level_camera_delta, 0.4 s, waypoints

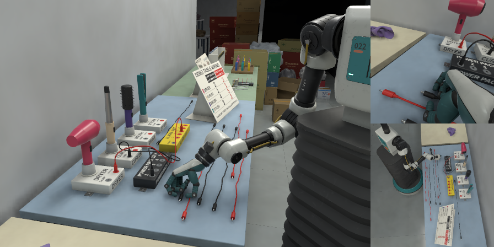R -14 582 881, -9 87 -48, -98 1 20, 14, tips 18 26 106, 17 68 108, 6 43 74, -10 40 66, -21 38 59. Base. Camera 1379, 0 34 94, 100 0 0

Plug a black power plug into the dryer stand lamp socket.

R501502500500500500491t500505500i500492500m500500499r500500500l501500499 B500500500
